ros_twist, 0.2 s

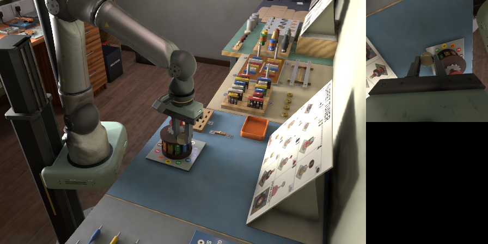R 391 -143 156, 1 0 -100, -84 54 -1, 31. Base. Camera 433 -862 703, -5 82 -57, 100 5 -1

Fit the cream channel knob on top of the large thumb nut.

twist: {linear: {x: -0.048, y: 0.217, z: 0.135}, angular: {x: 0.00, y: 0.00, z: 0.00}}
gripper: {position: 0.017}
cmd_vel: {linear: {x: 0.000, y: 0.000}, angular: {z: 0.00}}
